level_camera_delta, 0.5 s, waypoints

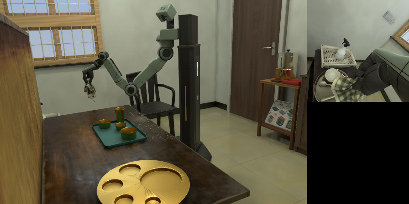R -550 314 1909, -13 99 -1, -95 -12 30, 0, tips 17 45 149, 29 59 150, 9 63 150, -14 52 68. Base. Camera 1185, -1 25 97, 100 5 0

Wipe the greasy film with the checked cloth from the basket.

R550507385500461504500t507538483i496483492m498483490r500500500 B500500500
